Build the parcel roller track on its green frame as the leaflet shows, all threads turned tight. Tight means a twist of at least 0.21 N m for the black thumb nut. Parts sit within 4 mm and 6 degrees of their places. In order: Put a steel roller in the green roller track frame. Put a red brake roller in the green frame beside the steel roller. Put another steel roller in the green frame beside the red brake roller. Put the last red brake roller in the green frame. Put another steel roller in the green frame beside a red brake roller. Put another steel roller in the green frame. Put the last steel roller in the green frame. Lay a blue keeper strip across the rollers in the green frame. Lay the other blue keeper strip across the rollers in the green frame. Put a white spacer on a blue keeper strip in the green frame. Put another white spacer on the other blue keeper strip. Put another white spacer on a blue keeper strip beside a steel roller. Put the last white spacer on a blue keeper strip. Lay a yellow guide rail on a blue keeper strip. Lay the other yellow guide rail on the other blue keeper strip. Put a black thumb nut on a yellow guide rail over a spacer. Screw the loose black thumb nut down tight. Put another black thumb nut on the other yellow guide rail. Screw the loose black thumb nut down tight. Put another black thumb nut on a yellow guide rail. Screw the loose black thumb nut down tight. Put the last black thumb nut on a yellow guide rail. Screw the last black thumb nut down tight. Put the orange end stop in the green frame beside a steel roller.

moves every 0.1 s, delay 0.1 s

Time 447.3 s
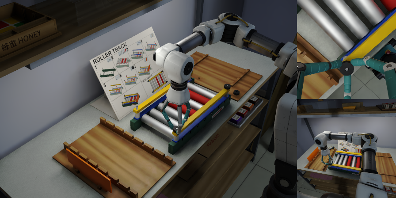C537 R524723489500600500589500454021t500484697i516507699m486511699e578650558

R501497498500525500500i442481466
R500497498500526500500i442482466m548462465
R500497498500523500500
R500497497500518500500i441484466m548460465
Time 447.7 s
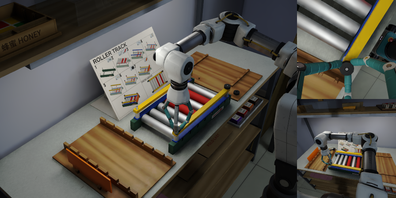C537 R524723489501600500572499431021t500485697i516506699m486512699e578649558

R501497497500513501500
R501497497500510501500i440486466m547458464
R501497498500509500500t501537483m546457465
R500498498500509500500
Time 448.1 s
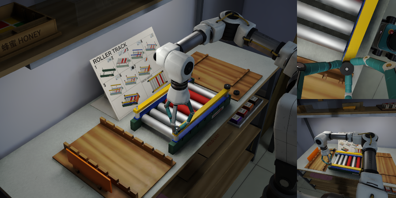C537 R524723489500600500562500421021t500484697i516505699m487512699e579648558

R500498497501509500500t501537483i440488466m544457466
R500497497501510500500
R500497497500510500500t501537483i439489466m544456466
R500499498500500500500
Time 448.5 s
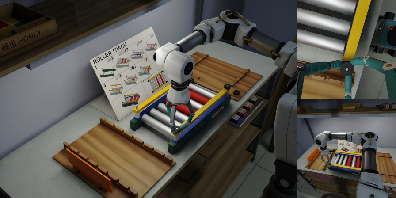C537 R524723489500600500554500416021t500484697i516506699m487512699e578648558

hold
Rt501537484i438490466m543455466
R500499498
hold
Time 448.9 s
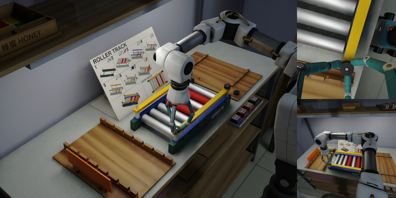C537 R524723489500600500556500417021t500484697i516506699m486512699e578648558

Rt501535484i441488467m545458466
Rt500517494i470491488m522477488
Rt500499500i500500501m500500501
Ri500501500m499500500
Rt500499500i500502500m498501500
Rt500499499i500502499m498500499
Rt500498500i501502500m497501500
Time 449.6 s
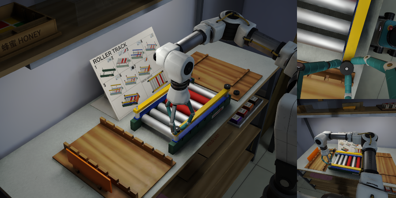C537 R524723488500600500555500417027t500481698i519507699m484513699e578648558

Rt500490501i507507500m492503500
Ri507508500m492502500
Rt500494501i505505500
Ri501502500
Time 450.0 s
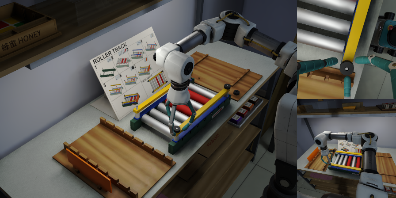C537 R524723488500600500555500416044t500472699i525514699m476515699e578648558

R500493499t500499501
R501484499m499499500
R503475502500498500500
R508472507500495500500
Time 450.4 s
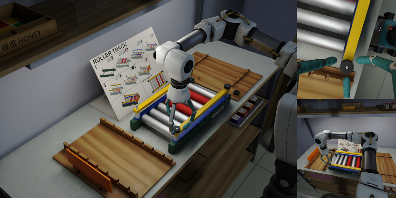C537 R524720489500600500555500417046t500471700i526515699m475515699e579647558

R515476516500490500500
R523484525500486500500
R532492535500480500500
R540497544500474500500
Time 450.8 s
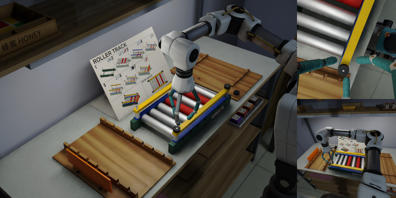C537 R529713495500600500565500424046t500471700i526515699m475514699e584644562

R546498551501470500500
R549499554501468500500
R550499556501467499500
R550499556501467499500
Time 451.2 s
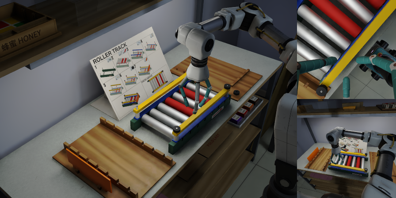C537 R544712512499600500587501450046t500471700i526515699m475514699e601646576

R550499556500467499500e575512531
R551499556500467499500
R551498556500467499500
R551498555501467500500
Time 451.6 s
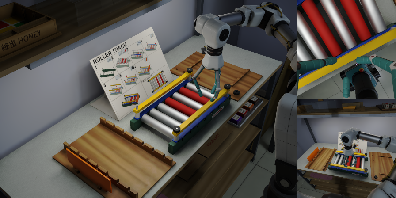C537 R562712531499600499599501486046t500471700i526515699m475514699e626651587

R550498556501467500500
R550499556501466500500
R551499556501466499500e580511495
R550499555501466499500
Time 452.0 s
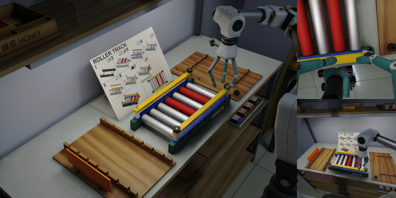C537 R579712550499600499597501525046t500471700i526515699m475514699e654656590

R548499553501468499500
R545500550501470500500
R540508544501474500500
R535520538501477499500
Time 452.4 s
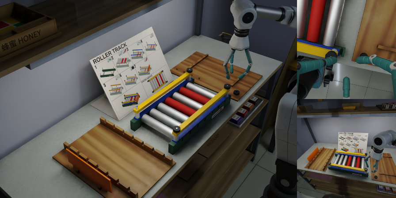C537 R595713569499600500582501557046t500471700i526515699m475514699e678659586

R527532528500482499500
R517540519500488499500
R509544509500493500500
R503544503501497500500
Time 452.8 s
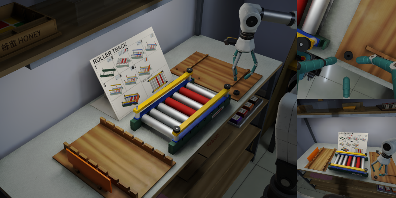C537 R604724578500600499569501572046t500471700i526515699m475514699e691663581

R501538500
R500531499
R500520498
R500510498
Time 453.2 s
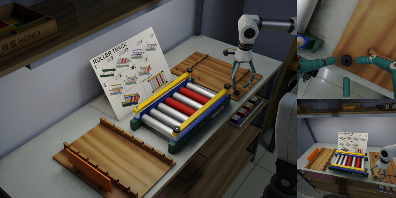C537 R605736579500600500568500574046t500471700i526515699m475514699e693666580

hold
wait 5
R499498499
hold
hold
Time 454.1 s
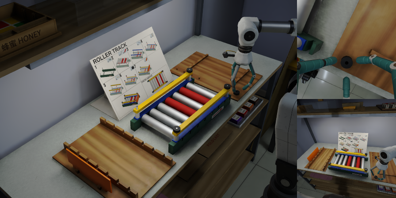C537 R605738579500600500568500573046t500471700i526515699m475514699e693666580

hold
R500500498
R501507498
R501514498500499500500
R501519499
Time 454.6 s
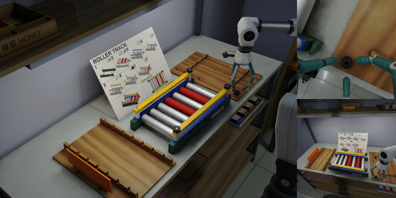C537 R604739579500600500568500573046t500471700i526515699m475514699e693666580

R501519499
R500513499
hold
hold
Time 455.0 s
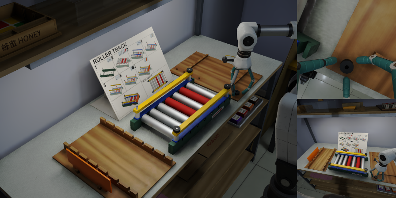C537 R605745579500600500567500574046t500471700i526515699m475514699e693667580

hold
hold
Rt500506500i496497501m504498501
Rt500512500i491495501m509495501
Rt500511500i490494500m510494500
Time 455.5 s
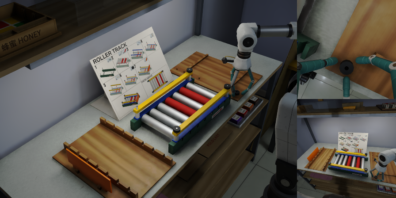C537 R605746579500600500567500574040t500475700i524513700m477513700e693667580

Rt500504499i494497498m505497498
Rt500507497i490494496m510495496
Rt500512496i486492495m514492495
R500493498t500511497
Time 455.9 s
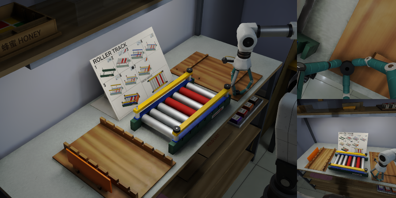C537 R605746579500600500567500574024t500483698i517509699m483509699e693667580

R500483498
R498468498501499500500
R495452499501496500500e497491502
R485444498500489500500t500506498i491496497m510494497e485489507
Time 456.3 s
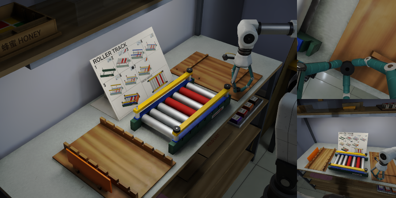C537 R604740579500600500567500574023t500484698i516509699m483510699e693667580

R471444498500479500500e470487513
R456454497500469499500t500506499e453488519
R443467496500460499500
R434478495500453499500
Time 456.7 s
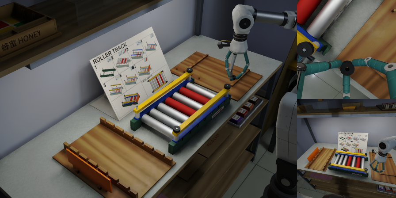C537 R594722579500600500546500589024t500483699i516510699m483509699e684663584

R427483495500448500500
R424486495501446501500
R423488495501444501500
R423489495501444501500e425491499
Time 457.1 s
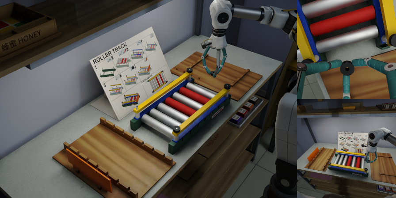C537 R570717578500600500488500599024t500483699i516510699m483509699e659660590

R424488495500445500500
R429488495500449501500
R438490495500454501500
R450492496501463501500t500508497i489494496m512493496
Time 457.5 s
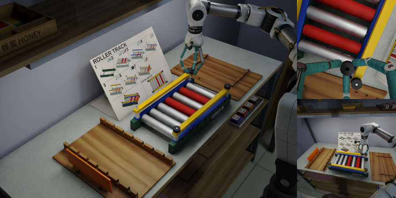C537 R545714577501600499432501574024t500483699i516510699m483509699e634657589

R463493497501472501500t500509497m513493496
R476495498501482501500
R488497499t500508498i488494497
hold
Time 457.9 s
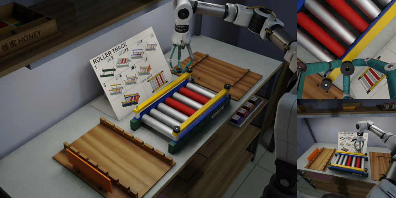C537 R532712577501600500413501549023t500484699i516509699m483510699e620656586

hold
hold
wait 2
R500499498500499500500
R501499498
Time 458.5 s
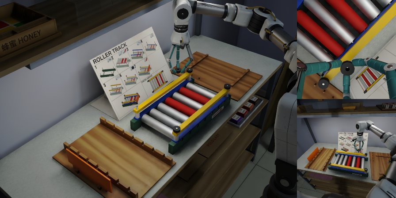C537 R532712577500600500412500548024t500484699i516510699m483510699e619656586

hold
hold
hold
hold
B500506500
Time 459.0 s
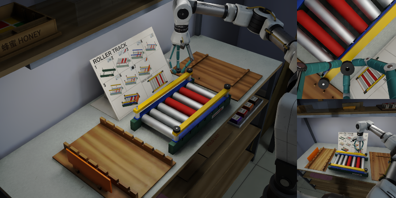C537 R532712577500600500412500547024t500484699i516510699m483510699e619656586

B500517500
B501531500
B502542500
B502552500
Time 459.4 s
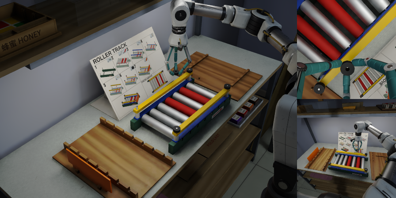C537 R527712572499600499412500547024t500484699i516510699m483510699e614656581

B501559500
B501563500
B502565500
Ri487495496m512492496 B502564501
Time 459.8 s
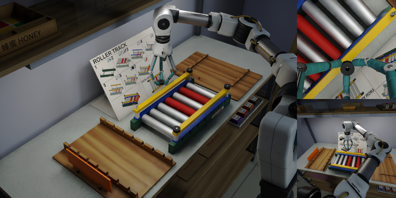C537 R509712550500600500412500547024t500484699i516510699m483510699e597655562

B502562501
B502557500
B501550500
Ri488493495m514493495 B501541500
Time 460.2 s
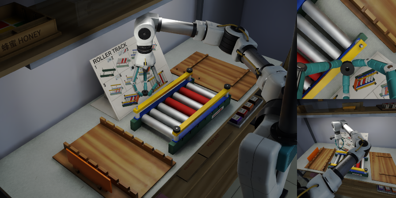C537 R492712531500600500412500547024t500484699i515510699m483509699e581656543

B501531501
B501519500
Rt500509497i487493496m515492495
hold
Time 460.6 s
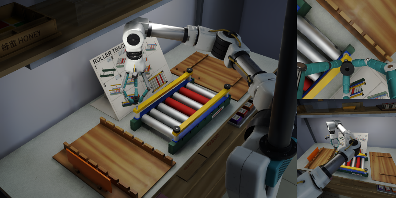C537 R484712522500600500412500547023t500483699i516510699m483509699e573656532

hold
hold
hold
hold
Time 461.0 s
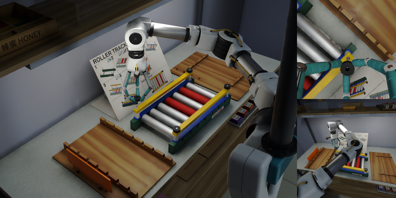C537 R485712524500600499412500547023t500484699i516510699m483510699e573656533

hold
hold
hold
hold
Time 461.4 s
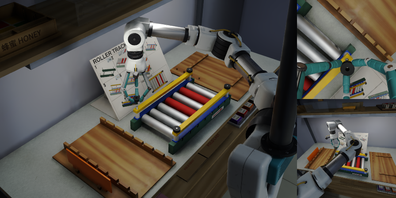C537 R484712523500600500412500547023t500484699i516510699m483510699e572656532

R501502498500495500500
R501505498500489500500
R501509498500484500500
R501510499500482500500
R501509498500483500500
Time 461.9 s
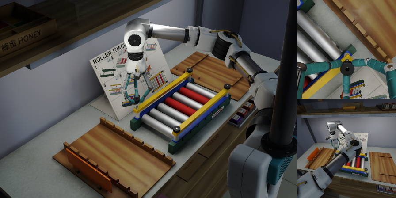C537 R485714523500600500407500538023t500484699i516510699m483510699e572657532

R501508498501485500500
R501505498501490500500
hold
R500499499500498500500
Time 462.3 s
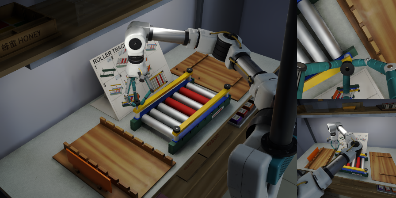C537 R485717523500600500402500521023t500484699i516510699m483510699e573658533

hold
hold
hold
hold
R500499498
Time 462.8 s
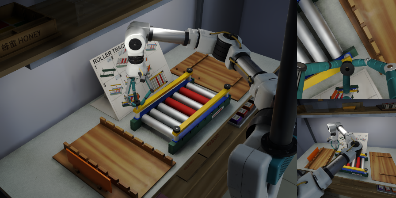C537 R485717523500600500402500519023t500484699i516510699m483510699e573658533

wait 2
R500500498
R500502498
R499504498500499500500
R500506498
R500506498
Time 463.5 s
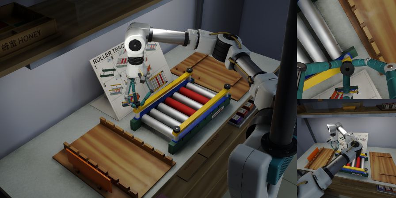C537 R485718523500600500402500518023t500484699i516510699m483510699e572659533

R500506498
R500505498
R500506498t499508498i487494496m515493495
R500505498
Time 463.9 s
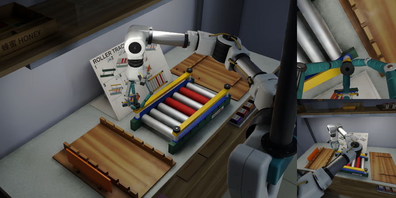C537 R485721523500600500402500518023t500484699i516510699m483510699e572660533

hold
R500498498
hold
hold
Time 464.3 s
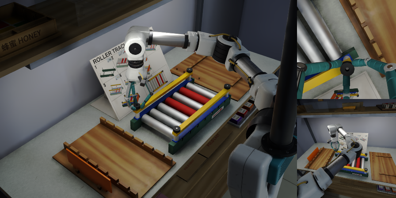C537 R485721523500600500402500518023t500484699i516509699m483510699e572660533

hold
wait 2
R500499498500523500500
R500499498500547500500
R500499498500565500500
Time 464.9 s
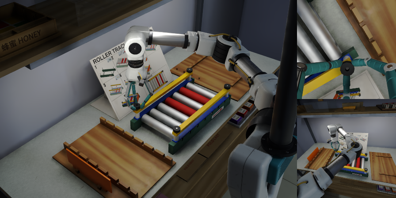C537 R485721523500600500405500530023t500484699i516509699m483510699e572660533

R500499498500571500500
R500499498500572500500
R500499498500572500500t499508498i487495496m515490495
R501499498500572499500t499504499i490498497m510492496
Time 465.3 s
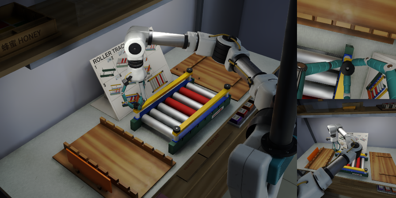C537 R485721523500600500456500590023t500484699i517509699m484511699e572661533

R501499499500573499500i490499497m508493497
R501499499500573499500e500498500
R501499499501573500500t500506498i487497496m512490495
R502499499501573500500t500508498i485496496m513489495
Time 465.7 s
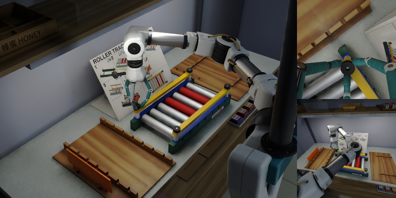C537 R484721523500600499537501593024t500483699i518509699m484510699e572661533

R502499499500573500500i484496495
R502499498500573500500t500509497i483497495m513490495
R502499498500572500500
R502499498500572499500i484498495m512490495
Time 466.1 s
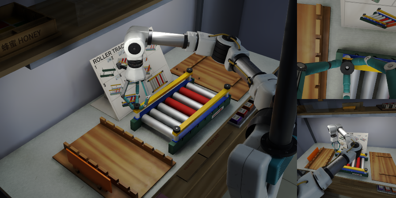C537 R484721523500600500594500534023t500483699i518508699m485509699e572660533

R502499498500572499500
R502499497500573499500
R502499497500573500500e500499500
R502499496500573500500
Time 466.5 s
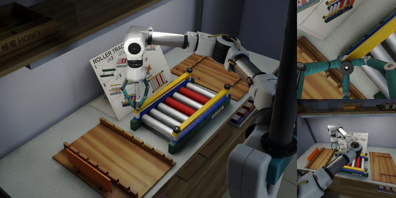C537 R484722523500600500588500453023t500482699i517508699m484508699e572661533

R502499496500572500500
R502499496500572500500i486500497m513493496
R501499497500572500500
R501499497499573500500
